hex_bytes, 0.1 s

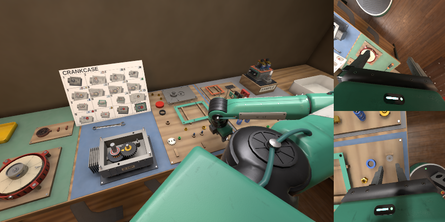R 263 563 438, 32 94 12, 35 0 -94, 36. L -519 170 -48, 0 100 0, -66 0 -75, 110. Base. Head -49 42. Camera 599, 0 67 74, 100 0 0

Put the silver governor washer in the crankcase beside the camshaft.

82B8088217E480D817AC3800800800800800800000800800800800800
